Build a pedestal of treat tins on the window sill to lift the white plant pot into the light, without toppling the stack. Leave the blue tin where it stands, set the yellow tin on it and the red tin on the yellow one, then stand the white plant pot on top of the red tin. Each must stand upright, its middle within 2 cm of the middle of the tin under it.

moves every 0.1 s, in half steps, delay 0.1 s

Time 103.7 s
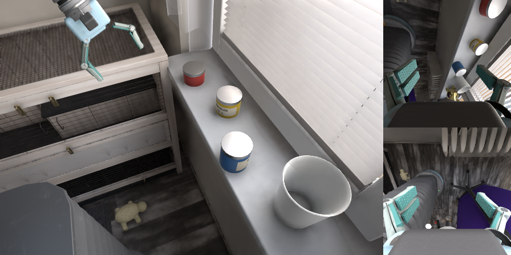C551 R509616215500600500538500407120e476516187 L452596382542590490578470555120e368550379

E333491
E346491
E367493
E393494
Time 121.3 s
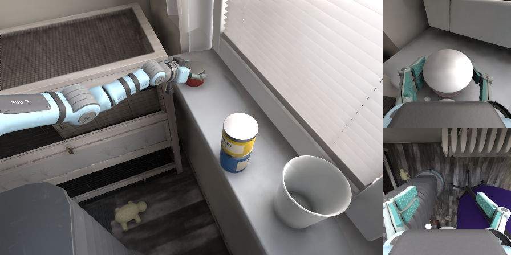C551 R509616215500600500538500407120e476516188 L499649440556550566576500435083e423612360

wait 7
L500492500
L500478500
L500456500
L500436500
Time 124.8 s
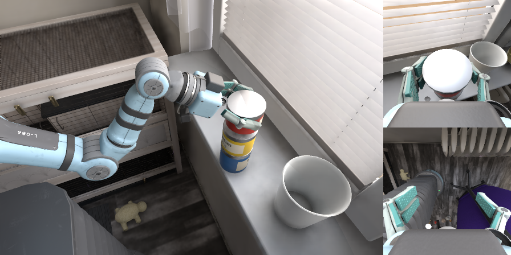C551 R509616215500600500538500407120e476516188 L530603345586550509511500401083e443619324

L500506500
L498512499
L498514499
L498514499
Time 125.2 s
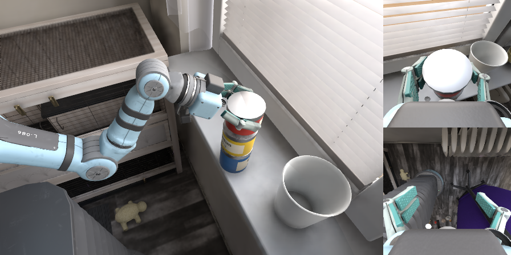C551 R509616215500600500538500407120e476516187 L530605345586550509511500401083e442619324

L499512502
L499510502
hold
L498502499
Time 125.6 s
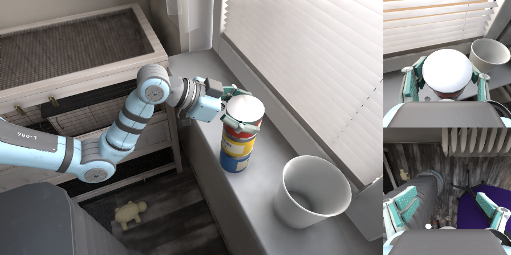C551 R509616215500600500538500407120e476516187 L530607346586550509511500401083e441621324

hold
hold
L500502500500500500537
hold
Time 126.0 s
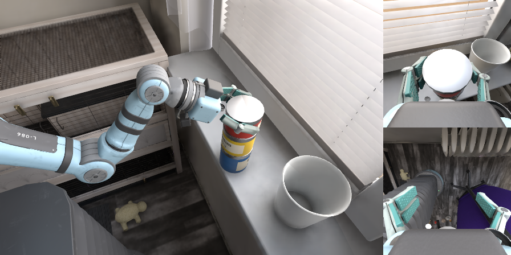C551 R509616215500600500538500407120e476516187 L530607345586550509511500401083e441621324

hold
hold
hold
hold
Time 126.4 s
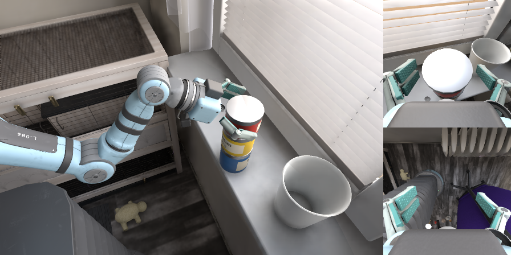C551 R509616215500600500538500407120e476516187 L530608345586550510511500401120e440621324

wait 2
L498500499
L487500498
L473500497
L459500497
L450500496
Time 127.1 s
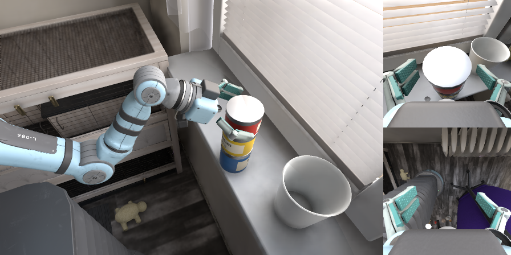C551 R510616215500600500538500407120e476516187 L526608345586550510511500401120e438623323

L433500492499500502500
L422504487493500503500
L435510479481496504500
L458516473470492506500
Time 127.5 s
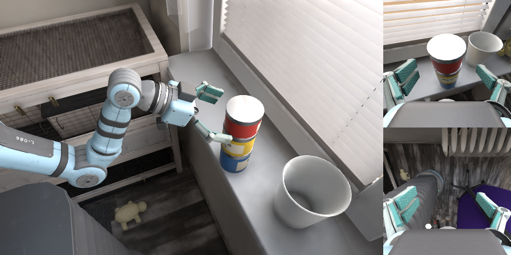C551 R509616215500600500538500407120e476516187 L514608343586550509512499401120e432628324

L475518469463490509500
L485518469461490508500
L491516470461490508500
L490516472461490508500
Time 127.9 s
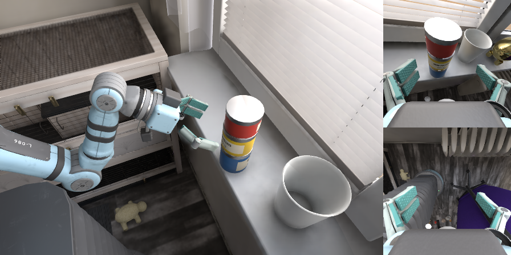C551 R509616215500600500538500407120e476516188 L507611337583555502520473406120e429630322

L491514473461492508500
L493514474462492506500
L495514475462490506500
L495514475462490506500
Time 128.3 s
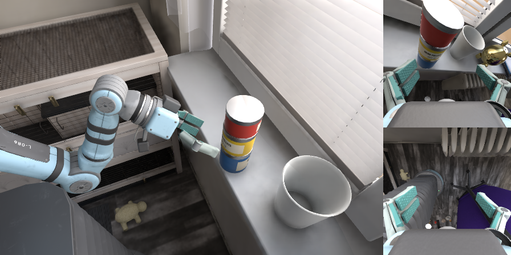C551 R509616215500600500538500407120e476516188 L506614331581558492528450418120e428631321

L496512476462490506500
L496512476462490506500
L496512476460490507500
L498512477461490505500
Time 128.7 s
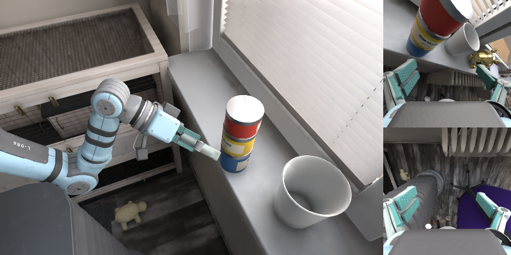C551 R509616215500600500538500407120e476516188 L505617326580558483537431437120e426632321

L499512480462490506500
L500512478462492506500
L500512478462492506500
L500512478462490506500
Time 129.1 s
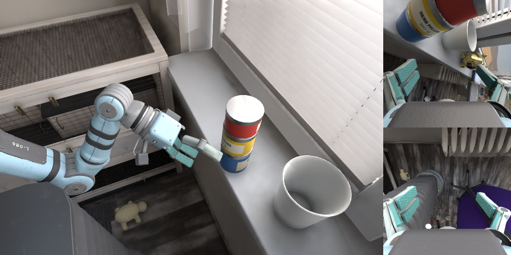C551 R509616215500600500538500407120e476516187 L505620321579555473544419461120e423633322

L501510479462490506500
L503510481463490505500
L504510479462490506500
L504512479462490506500
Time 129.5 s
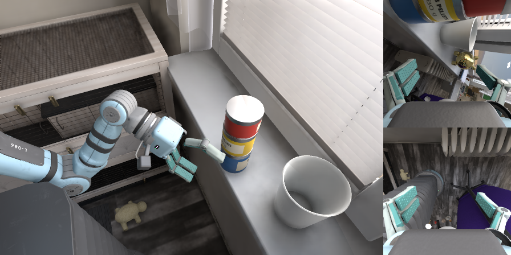C551 R509616215500600500538500407120e476516187 L506622318579551466549414485120e421635321

L508510481462490506500
L509510482462490506500
L512508482463490505500
L512510482462490506500
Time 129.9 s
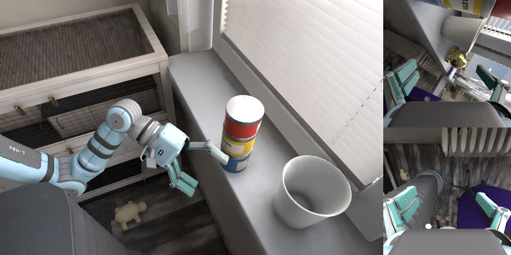C551 R509616215500600500538500407120e476516188 L507624314579544459553416512120e418636319

L513510484462490506500
L516508487463490505500
L520506487463488505500
L522506488464488508500
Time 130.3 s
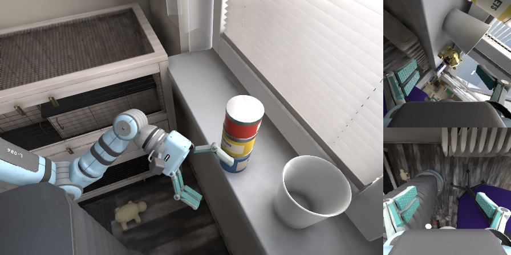C551 R509616215500600500538500407120e476516188 L511626310581534453554427541120e417637316

L521506490462490506500
L523506491462490506500
L524506492462488506500
L527504491462488506500
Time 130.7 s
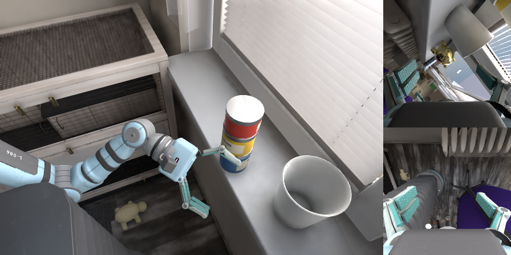C551 R509616215500600500538500407120e476516188 L516627307584526451554444563120e417637314

L527504491463488505500
L529504492463490505500
L530506494465490506500
L532504495468490505500
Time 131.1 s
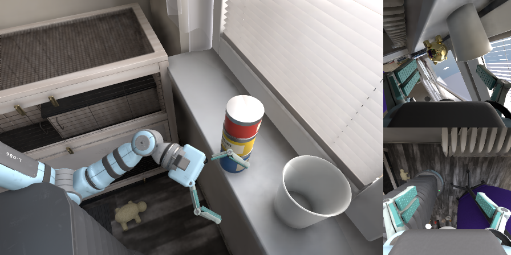C551 R509616215500600500538500407120e476516188 L522629306586516452550466579120e419636312

L531502496472490506500
L527502499478492505500
L520502499483494503500
L514500500489496502500
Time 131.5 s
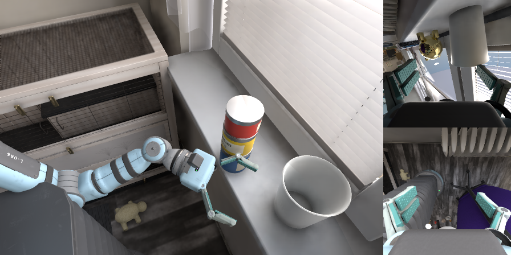C551 R509616215500600500538500407120e476516188 L528629305589510455547482587120e422635310

L507498500494498501500
hold
L500500500
hold
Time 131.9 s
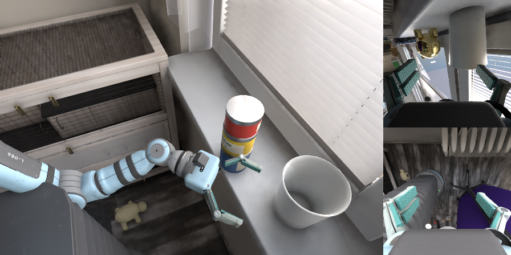C551 R509616215500600500538500407120e476516188 L530629305589509456545487588120e423635310

L500502500
R500510500e500510500 L500510500e500510500
R500526500e500528500 L500526500e500528500
R500544500e500544500 L499544502e500544500
R500552500e501550498 L500552500e497550501
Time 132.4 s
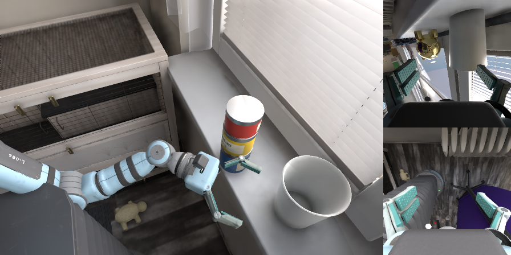C551 R509619215500600500538500407120e476521188 L530633305589509456545487588120e423639310

R500554500e503550499 L500554500e498548499
R498546499e500546500 L500546500e500546500
R498532499e492540497 L499532502e503544499
R499512502 L500512500
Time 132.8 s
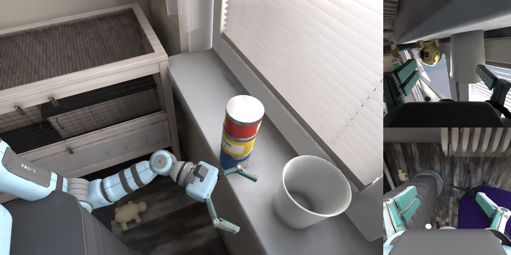C551 R509630215500600500537500407120e476531187 L530644305589509456545487588120e423649310

hold
hold
hold
hold
